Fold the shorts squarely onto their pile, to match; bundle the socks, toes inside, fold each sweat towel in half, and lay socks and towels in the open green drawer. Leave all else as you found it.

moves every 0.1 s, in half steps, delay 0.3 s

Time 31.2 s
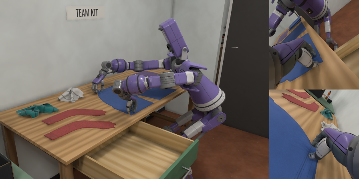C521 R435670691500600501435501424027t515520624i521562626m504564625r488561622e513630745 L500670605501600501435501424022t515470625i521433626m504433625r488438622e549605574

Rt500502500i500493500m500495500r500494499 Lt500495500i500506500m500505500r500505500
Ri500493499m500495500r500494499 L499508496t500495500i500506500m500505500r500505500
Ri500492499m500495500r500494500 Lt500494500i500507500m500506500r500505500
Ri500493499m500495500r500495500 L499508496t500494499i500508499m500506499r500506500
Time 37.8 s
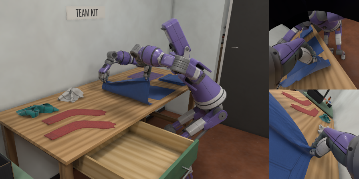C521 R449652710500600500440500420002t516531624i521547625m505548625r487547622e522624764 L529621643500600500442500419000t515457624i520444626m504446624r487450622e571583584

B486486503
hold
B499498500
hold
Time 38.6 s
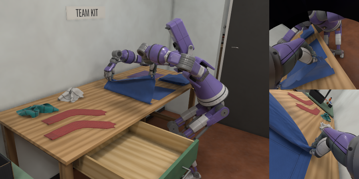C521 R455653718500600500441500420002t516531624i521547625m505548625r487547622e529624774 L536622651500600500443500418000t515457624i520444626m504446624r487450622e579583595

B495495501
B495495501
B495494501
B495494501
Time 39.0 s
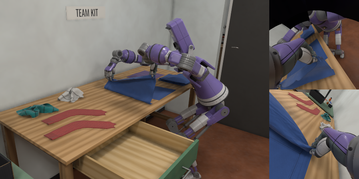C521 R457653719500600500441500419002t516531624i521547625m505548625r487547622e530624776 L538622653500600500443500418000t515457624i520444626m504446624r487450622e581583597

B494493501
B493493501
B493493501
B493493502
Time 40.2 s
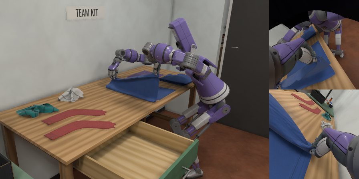C521 R463653727500600500442500419002t516531624i521547625m505548625r487547622e535624785 L545622662500600500444500417000t515457624i520444626m504446624r487450622e589583607

B493492501
B493492501
B494493501
B494494501
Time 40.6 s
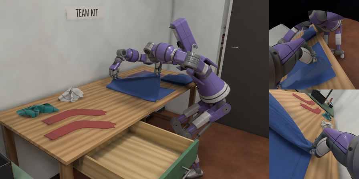C521 R465653730500600500442500418002t516531624i521547625m505548625r487547622e537624789 L547622666500600500444500417000t515457624i520444626m504446624r487450622e592583610

B495494501
B495494501
B495495501
B496496501
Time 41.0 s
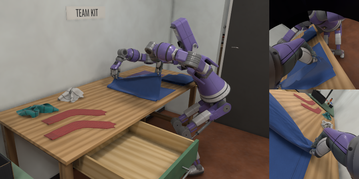C521 R467653733500600500442500418002t516531624i521547625m505548625r487547622e539624792 L549622668500600500445500417000t515457624i520444626m504446624r487450622e594583613

B497497501
B497497501
B498497500
hold
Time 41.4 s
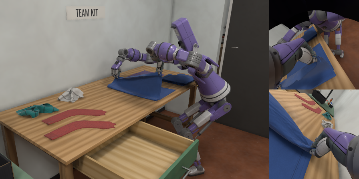C521 R468652735500600500443500418002t516531624i521547625m505548625r487547622e540624793 L551622670500600500445500417000t515457624i520444626m504446624r487450622e595583615

B499499500
hold
hold
hold
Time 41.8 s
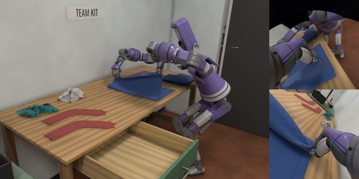C521 R468653736500600500443500418002t516531624i521547625m505548625r487547622e540624794 L551622671500600500445500417000t515457624i520444626m504446624r487450622e596583616

hold
hold
hold
L500500500
R500500500
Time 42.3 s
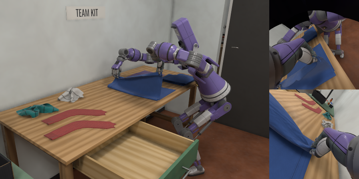C521 R469653736500600500443500418002t516531624i521547625m505548625r487547622e541624794 L551622671500600500445500417000t515457624i520444626m504446624r487450622e596583616

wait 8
R500500500 L500500500
hold
hold
hold
hold
hold
R503500503498500500500 L509500510
R506500509497500503500 L518500523
R508502515495500503500 L525502537500498500500
R510504516493500506500 L531506546
R512506518493500506500 L536510549500498500500e499508496
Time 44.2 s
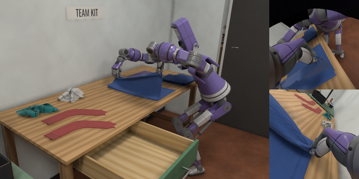C521 R469653736500600499443499418002t516531624i521547625m505548625r487547622e541625796 L552622673500600500445500417000t515457624i520444626m504446624r487450622e596583616

R512506518493500506500 L536512549e495514495
R512508518493498504500 L536516549502498500500
R510508518491498504500 L534520550502498500500
R510508518491500506500 L534524548
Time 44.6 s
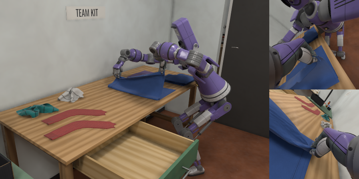C521 R471653739496600494443493418002t516531624i521547625m505548625r487547622e544627803 L559624682500600499446499416000t515457624i520444626m504446624r487450622e596584616

R510510518491500506500m500489494 L531528546500498500500
R512510516491500506500 L530534542500496500500
R510512516491500506500 L527540539e486512503
R509514514493500506500t503535485 L525546535502498500500e480526501
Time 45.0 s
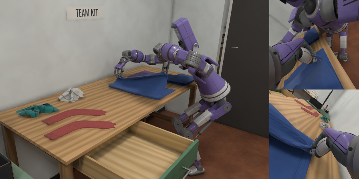C521 R474655743491599488444485419002t516531624i521547625m504548625r487547622e549631809 L566629694500600500447500415000t515457624i520444626m504446624r487450621e595583617

R509514512493500504500m503490495 L522548534502498500500e478526503
R507514513493500504500 L521550530
R507516513493500504500 L521552530500498500500
R507516513491500506500 L518552527500496500500
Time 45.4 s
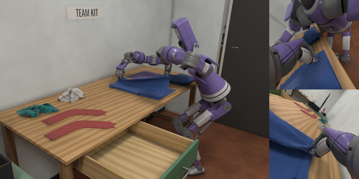C521 R475658746487598483444479420001t516531624i521548625m502547625r487547622e553634815 L571637701500600500449500414000t515457624i520444626m504446624r487450621e591586618

R507518513489500507500 L516556525
R507518513489500507500 L515556521
R507518511489500507500 L515558521500496500500
R507520511489500507500 L512560518
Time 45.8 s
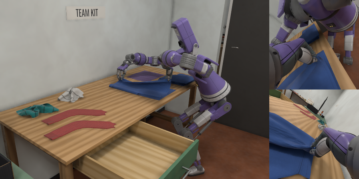C521 R477661748483596476445471422001t516531624i521548625m502547625r487547622e557637819 L576649707500600500450500413000t515457624i520444626m504446624r487450621e587589621

R507520511491500506500 L512556516500496502500e477536507
R504516509493500506500t503535484 L509546512e482540500
R503512505495500505500 L506534507502498500500e488524503
L501520504e494508501
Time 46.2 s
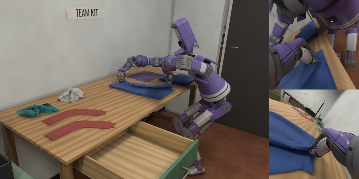C521 R478665750479593469447462424001t516532624i522548625m502547625r487547622e562640822 L578662711500600499452500412000t515457624i520444626m504446624r487450621e582593623

hold
L500500500
hold
L500498498
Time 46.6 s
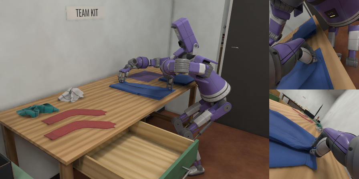C521 R479667751476591467448459425001t516532624i522548625m502547625r487547622e563641824 L579666712500600500453501412000t515457624i520444626m504446624r487450621e580596624

R497496497498500500500 L497492495
R494490491 L494484491499500502500
R491484486498500500500 L488472484497500503500
R488480484498500500500 L487464478497500503500
R487478480497500503500 L484462475497500503500
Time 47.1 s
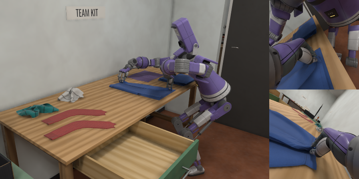C521 R478666750476591466448459425001t516532624i522548625m502547625r487547622e563641823 L579665711500600500453500412000t515457624i520444626m504446624r487450621e581596623

R487478478495500503500 L484464475495500503500
R486482483493500506500 L484470477491498506500
R489490486493500506500 L485480481488498509500
R495504495493500504500 L494508493488496509500
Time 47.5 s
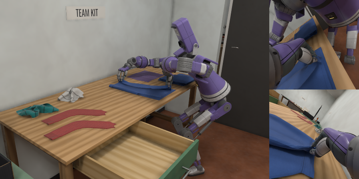C521 R476662747475590465448457426001t516532624i522548625m502547625r487547622e560641820 L576658707498600498453497412000t515457624i520444626m504446624r487450621e585592620

R502518501495500503500 L503534503489494507500
R506526507497500503500 L506548509493494506500
R507526511 L507546511495496505500e479510515
R506520509498500500500 L509538510497498503500e478522511
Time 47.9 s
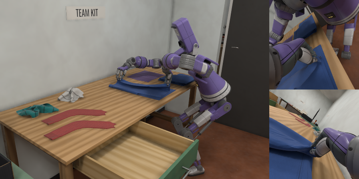C521 R474661744473588460450452428001t516532624i522548625m502547625r487547622e560643819 L574657704492599490456487411000t515457624i520444626m504446624r487450621e586588622

R505516505498500500500 L506526509e483520508
R503510503 L503514505498498500500e490514502
Le498504499
hold
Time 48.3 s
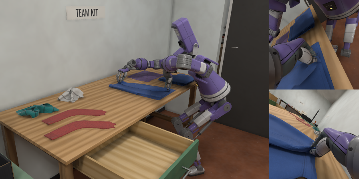C521 R475665746472587459450450429001t516532624i522548625m502547625r487547622e562645821 L575665706490599486458483411000t515457624i520444626m504446624r487450621e582591624

hold
R498494499502500500500 L497488495502502500500
R497488495505500497500 L493474489503502497500
R496482491509500494500e482478492 L488456482507504496500
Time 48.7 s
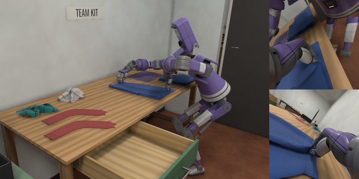C521 R475666746472586459450450429001t516532624i522548625m502547625r487547622e563645821 L575666706490598485459482411000t515457624i520444626m504446624r487450621e581592624

R493480489511500493500e479474490 L484446477509504494500
R491476490511500493500 L484440473509504494500
R491476488510500491500 L481440472509504494500
R491476488510500491500 L479444470508504492500
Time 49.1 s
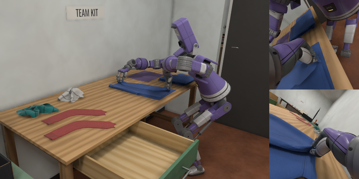C521 R475664745474589462449454427001t516532624i522548625m502547625r487547622e559641819 L573660704491599489457487411000t515457624i520444626m504446624r487450621e586592619

R491478488513500493500 L476446469508506492500
R491478486513500493500 L476446467509506494500
R491480486511500493500 L475448465507504494500
R491480486511500493500 L475450463503502497500
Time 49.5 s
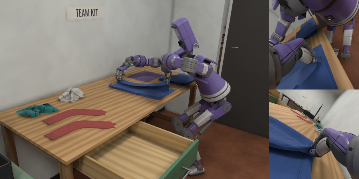C521 R473659743480593470447463424001t516532624i522548625m502547625r487547622e554637815 L569648698497600496453495412000t515457624i520444626m504446624r487450621e591593615

R491482488509500494500 L475454463500502500500
R491480486509500494500 L472452459498504500500
R493482487509500494500 L472456457
R491482486509500494500 L470458458500504500500
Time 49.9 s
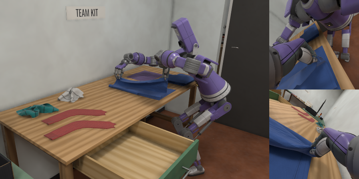C521 R471654740485596478445473421001t516532624i522548625m502547625r487547622e549633810 L564635689499600501451500413000t515457624i520444626m504446624r487450621e595592613

R491486486509500494500 L469462456
R488486482509500494500 L468466452
R487484480509500496500 L468472450498502500500
R486486476509500496500 L466478448498504499500
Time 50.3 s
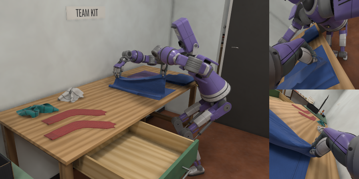C521 R469651737489598484444481419001t516532624i522548625m502547625r487547622e545629804 L557627680499600501448501414000t515457624i520444626m504446624r487450621e595590613

R486488476511500493500 L466482448498504500500
R487492478 L472490457500504500500
R490492484505500497500t503536484 L480494468
R494498493 L490498484
